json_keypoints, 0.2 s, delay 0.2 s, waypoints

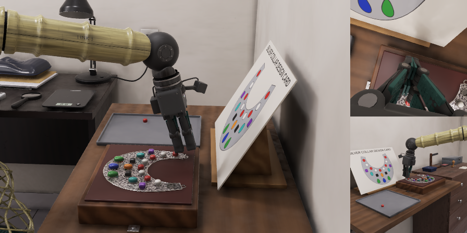R 913 -283 925, 25 4 -97, 17 -99 0, 0. Base. Camera 1123 -1292 1380, -21 91 -35, 97 23 1
{"arm": {"points": [883.5, -287.8, 1041.4, 911.5, -272.9, 925.2, 914.8, -292.7, 925.2]}, "base": [0.0, 0.0, 0.000]}

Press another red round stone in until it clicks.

{"arm": {"points": [871.6, -266.8, 1059.5, 900.1, -252.0, 943.4, 903.6, -271.7, 943.5]}, "base": [0.4, 0.0, -0.001]}
